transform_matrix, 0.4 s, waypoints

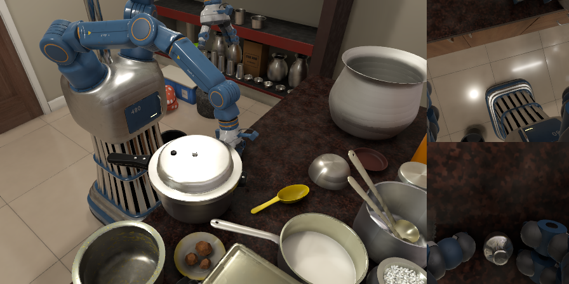R 674 -53 19, 25 -6 -97, 16 -98 11, 37, tips 0 -31 108, 15 29 110, -15 28 109. L 448 152 284, 31 -19 -93, -21 -97 13, 115, tips 0 72 116, 15 -70 118, -15 -71 117. Camera 1057 -645 675, -48 60 -64, 79 62 0
right matrix: 0.955 0.158 0.249 0.674 0.179 -0.982 -0.064 -0.053 0.235 0.105 -0.966 0.019; gripper: 0.037; thumb: 0.000 -0.031 0.108; index: 0.015 0.029 0.110; middle: -0.015 0.028 0.109
left matrix: 0.926 -0.213 0.310 0.448 -0.158 -0.968 -0.193 0.152 0.341 0.130 -0.931 0.284; gripper: 0.115; thumb: 0.000 0.072 0.116; index: 0.015 -0.070 0.118; middle: -0.015 -0.071 0.117

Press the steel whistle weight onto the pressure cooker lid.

right matrix: 0.957 0.159 0.242 0.669 0.180 -0.981 -0.066 -0.053 0.227 0.107 -0.968 0.015; gripper: 0.029; thumb: 0.000 -0.025 0.108; index: 0.015 0.024 0.109; middle: -0.015 0.023 0.109
left matrix: 0.924 -0.222 0.311 0.448 -0.164 -0.965 -0.202 0.151 0.345 0.135 -0.929 0.284; middle: -0.015 -0.070 0.118
